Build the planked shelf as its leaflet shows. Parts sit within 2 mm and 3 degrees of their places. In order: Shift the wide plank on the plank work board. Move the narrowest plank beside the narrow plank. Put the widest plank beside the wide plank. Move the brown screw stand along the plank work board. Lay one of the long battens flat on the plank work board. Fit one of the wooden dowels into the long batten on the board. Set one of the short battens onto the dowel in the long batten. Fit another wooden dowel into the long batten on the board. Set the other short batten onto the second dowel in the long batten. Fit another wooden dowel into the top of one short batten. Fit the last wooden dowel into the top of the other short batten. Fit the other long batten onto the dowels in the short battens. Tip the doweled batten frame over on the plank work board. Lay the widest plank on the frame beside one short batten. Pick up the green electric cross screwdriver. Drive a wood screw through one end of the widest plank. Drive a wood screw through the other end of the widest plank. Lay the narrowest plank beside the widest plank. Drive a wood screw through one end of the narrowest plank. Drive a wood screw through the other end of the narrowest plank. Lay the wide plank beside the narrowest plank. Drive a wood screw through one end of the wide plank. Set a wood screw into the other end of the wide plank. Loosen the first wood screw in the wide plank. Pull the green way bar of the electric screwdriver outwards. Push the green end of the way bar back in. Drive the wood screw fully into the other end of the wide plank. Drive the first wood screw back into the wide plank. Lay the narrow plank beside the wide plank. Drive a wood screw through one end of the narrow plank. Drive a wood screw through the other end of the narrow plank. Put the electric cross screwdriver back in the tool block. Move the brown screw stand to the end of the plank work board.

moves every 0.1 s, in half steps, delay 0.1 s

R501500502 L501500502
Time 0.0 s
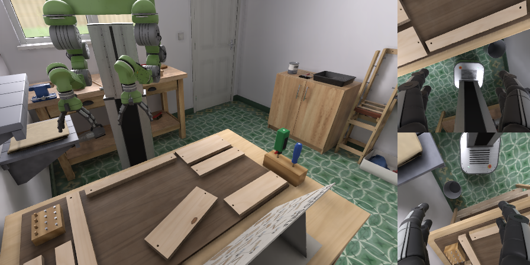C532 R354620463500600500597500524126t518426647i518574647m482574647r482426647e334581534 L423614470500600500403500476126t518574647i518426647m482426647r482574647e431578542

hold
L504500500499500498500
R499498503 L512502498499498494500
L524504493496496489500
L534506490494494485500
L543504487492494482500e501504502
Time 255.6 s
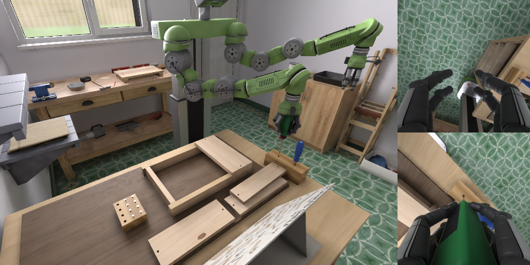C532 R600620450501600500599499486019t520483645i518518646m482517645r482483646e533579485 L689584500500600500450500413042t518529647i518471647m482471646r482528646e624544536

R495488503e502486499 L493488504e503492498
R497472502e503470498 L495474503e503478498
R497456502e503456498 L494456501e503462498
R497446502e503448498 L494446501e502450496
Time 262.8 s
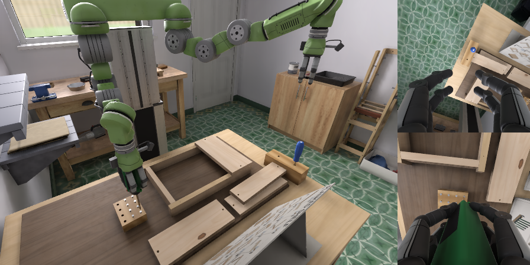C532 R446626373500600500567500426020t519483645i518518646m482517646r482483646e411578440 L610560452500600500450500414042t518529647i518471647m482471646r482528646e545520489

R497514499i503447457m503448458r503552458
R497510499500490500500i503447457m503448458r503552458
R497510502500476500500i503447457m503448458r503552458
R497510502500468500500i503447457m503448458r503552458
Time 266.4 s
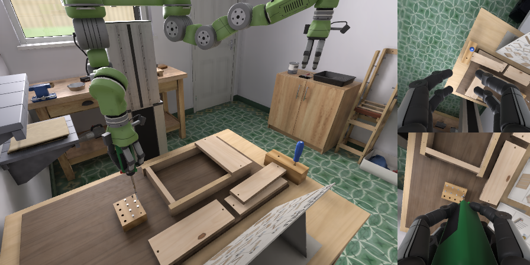C532 R446604372500600500583500444019t519483645i518518646m482517646r482483646e412561439 L610546452500600500450500414042t518529647i518471647m482471646r482528646e545506489

Ri503447456m503448457r503552457
Ri503447456m503448457r503552457
Ri503447456m503448457r503552457 B500503500
Ri503447456m503448457r503552457 B500513499
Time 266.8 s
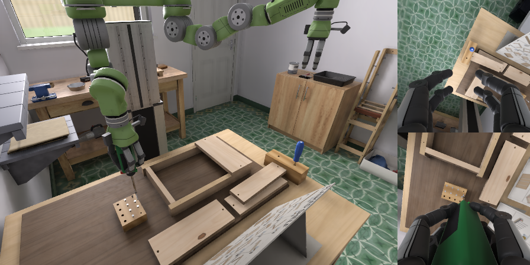C532 R446604372500600500583500444019t519483645i518518646m482517646r482483646e412561439 L610546452500600500450500414042t518529647i518471647m482471646r482528646e545506489

Ri503447456m503448457r503552457 B500527499
Rt498536477i503447456m503448457r503552457 B499539498
Ri503447456m503448457r503552457 B499544499
Ri503447456m503448457r503552457 B499541499
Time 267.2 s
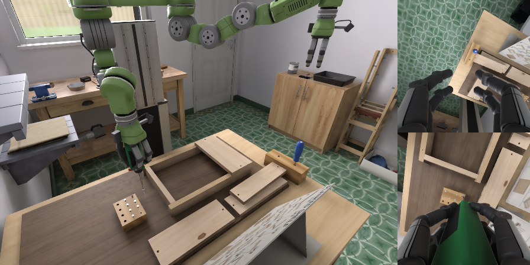C532 R453604378501600501583500444019t519483645i518518646m482517646r482483646e419561444 L617545457501600500449501414042t518529647i518471647m482471646r482528646e553506494

Ri503447456m503448457r503552457 B500530500
R490500499500500500500i503447456m503448457r503552457 B500514499
R480502489i503447456m503448457r503552457
Ri503447456m503448457r503552457
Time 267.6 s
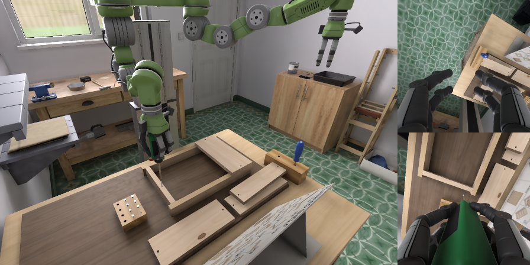C532 R465603387499600499583501444019t519483645i518518646m482517646r482483646e429561452 L631547466499600499449499414042t518529647i518471647m482471646r482528646e563506501

Ri503447456m503448457r503552457
Ri503447456m503448457r503552457
Ri503447456m503448457r503552457
Ri503447456m503448457r503552457
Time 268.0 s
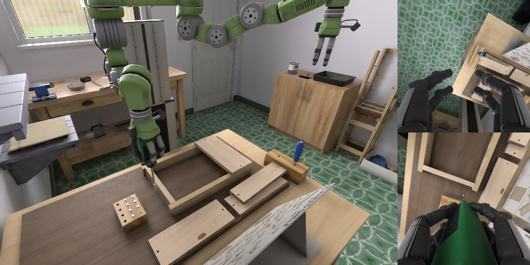C532 R460604383501600501583500444019t519483645i518518646m482517646r482483646e428561451 L624545462501600500449501414042t518529647i518471647m482471646r482528646e562506500

Ri503447456m503448457r503552457
Ri503447456m503448457r503552457
Ri503447456m503448457r503552457
Ri503447456m503448457r503552457
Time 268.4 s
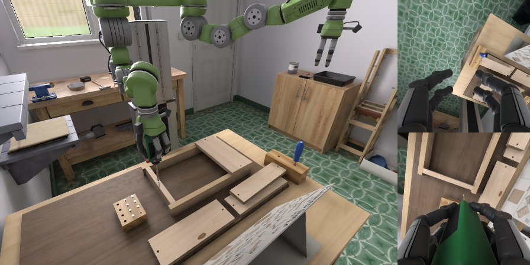C532 R463603385500600500583500444019t519483645i518518646m482517646r482483646e429561451 L628547465500600500449499414042t518529647i518471647m482471646r482528646e563506501

R503498505i503447456m503448457r503552457 L491496500
R527496519i503447456m503448457r503552457 L497500506
R554496534i503447456m503448457r503552457
R579494545i503447456m503448457r503552457
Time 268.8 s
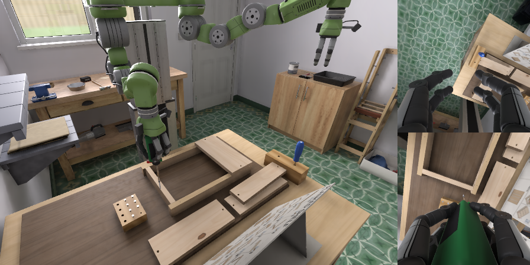C532 R465604386500600500583500444019t519483645i518518646m482517646r482483646e429561452 L626546463500600500449500414042t518529647i518471647m482471646r482528646e562506501

R596492551499500498500i503447456m503448457r503552457
R603490552500500496500i503447456m503448457r503552457
R603494552i503447456m503448457r503552457
R601498553i503447456m503448457r503552457e548494500
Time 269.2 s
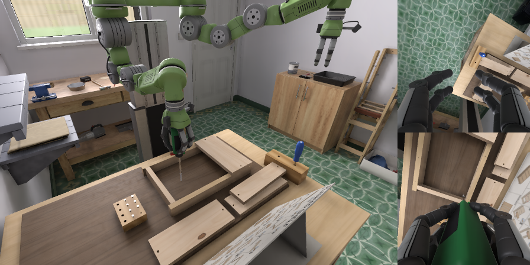C532 R486603396501600500583499444019t519483645i518518646m482517646r482483646e436559454 L627546464500600500449500414042t518529647i518471647m482471646r482528646e562506501

R602506554501498497500i503447456m503448457r503552457e553500500 Le502498496
R602510557i503447456m503448457r503552457
R602512557i503447456m503448457r503552457
R601512560i503447456m503448457r503552457
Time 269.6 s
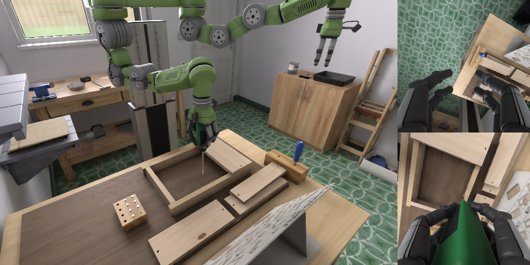C532 R507605407501600500583499445019t519483645i518518646m482517646r482483646e446558455 L627546464500600500449500414042t518529647i518471647m482471646r482528646e562506501

R601512560i503447456m503448457r503552457
R599510561499500498500i503447456m503448457r503552457
R597506557i503447456m503448457r503552457
R593504555500500500500i503447456m503448457r503552457
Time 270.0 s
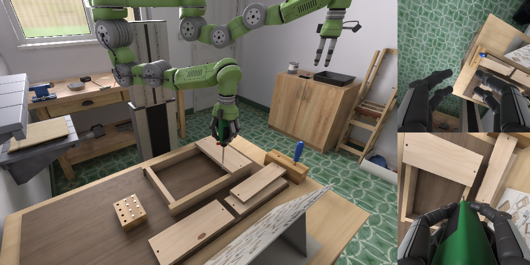C532 R529608419501600500583499445019t519483645i518518646m482517646r482483646e459555457 L627546464500600500449500414042t518529647i518471647m482471646r482528646e562506501

R585502548i503447456m503448457r503552457
R569500541i503447456m503448457r503552457
R549504530497500499500i503447456m503448457r503552457
R525512516i503447456m503448457r503552457
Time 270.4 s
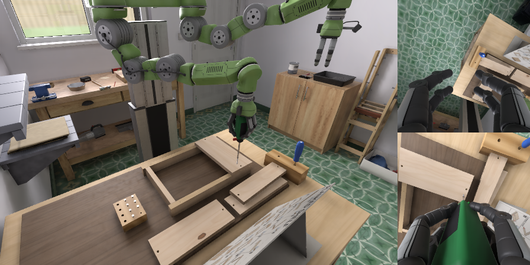C532 R546609428500600500583500445019t519483645i518518646m482517646r482483646e472549458 L628546464500600500449500414042t518529647i518471647m482471646r482528646e562506501

R506516503i503447456m503448457r503552457
R497508499i503447456m503448457r503552457
Ri503447456m503448457r503552457
R496496500i503447456m503448457r503552457
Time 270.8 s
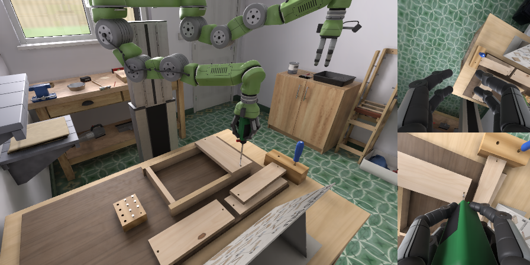C532 R548612429500600499583500444019t519483645i518518646m482517646r482483646e476549459 L627546464500600500449500414042t518529647i518471647m482471646r482528646e562506501

Ri503447456m503448457r503552457
Ri503447456m503448457r503552457
Ri503447456m503448457r503552457
R498496504i503447456m503448457r503552457
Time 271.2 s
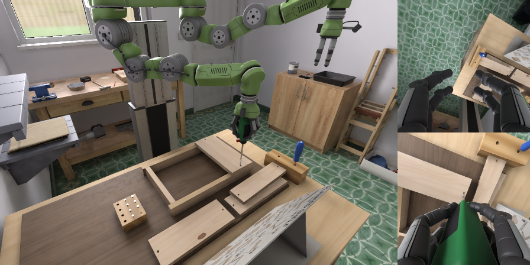C532 R548612429500600499583500445019t519483645i518518646m482517646r482483646e476549459 L627546464500600500449500414042t518529647i518471647m482471646r482528646e562506501

Ri503447456m503448457r503552457
Ri503447456m503448457r503552457
R496496500i503447456m503448457r503552457
Ri503447456m503448457r503552457
R497498502i503447456m503448457r503552457
R499502503i503447456m503448457r504552457
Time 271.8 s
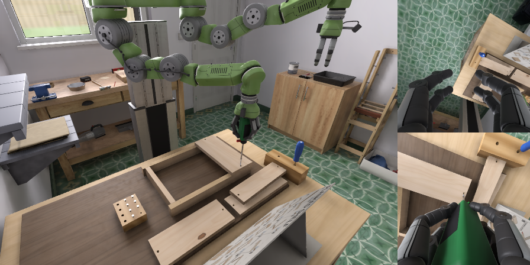C532 R548612429500600499583500445019t519483645i518518646m482517646r482483646e476549459 L627546464500600500449500414042t518529647i518471647m482471646r482528646e562506501

R502508503i503447456m503448457r504552457
R500514504i503447456m503448457r504552457
R497518502i503447456m503448457r504552457
R496520500i503447456m503448457r504552457
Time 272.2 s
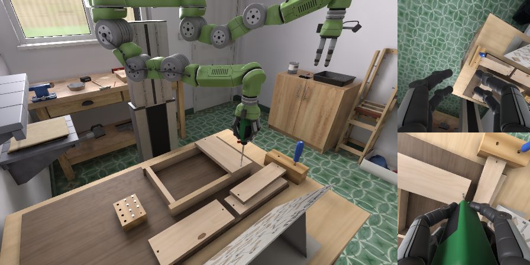C532 R549615430500600499583500445019t519483645i518518646m482517646r482483646e477550459 L627546464500600500449500414042t518529647i518471647m482471646r482528646e562506501

R496518500i503447456m503448457r504552457
R497510502i503447456m504448457r504552457
Ri503447456m504448457r504552457
Ri503447456m504448457r504552457
